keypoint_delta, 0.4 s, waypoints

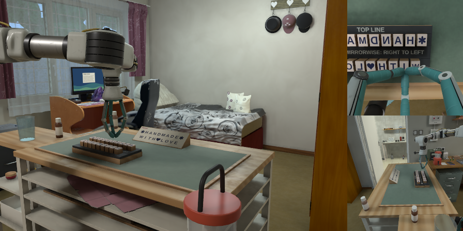R -247 282 1161, 0 100 0, 42 0 -91, 1, tips 0 -7 200, 6 3 200, -6 3 200. Base. Camera 398, 0 17 99, 100 0 0

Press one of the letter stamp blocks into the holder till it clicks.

R519538481503501497499501505t500501499i500500500m500500500 B500500500
